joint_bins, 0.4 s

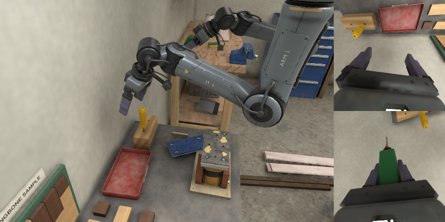R joints 11 13 -34 111 -14 -64 29, 532 -14 1226, 68 32 -66, -43 90 0, 46. L joints -1 1 9 110 35 -88 -27, 466 372 1142, 36 10 -93, -28 96 0, 94. Torso joints 744. Base. Camera -82 817 1564, 55 -63 -55, -75 -66 0

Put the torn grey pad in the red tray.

128 127 129 129 126 126 128 99 128 129 128 129 125 127 132 255 118 128 128 128
